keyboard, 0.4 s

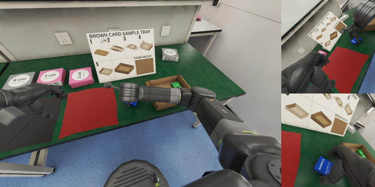R -31 503 361, -9 100 3, 31 0 95, 76, tips 15 2 124, 21 92 125, 4 92 125, -13 93 122, -27 93 108. L -292 344 203, 2 100 10, -19 10 -98, 59, tips 15 -10 124, 21 -84 125, 4 -84 125, -13 -84 121, -28 -87 109. Base. Head -17 43. Camera 536, 4 78 62, 100 -5 0

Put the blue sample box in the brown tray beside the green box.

R> a1 f10 s1 x1
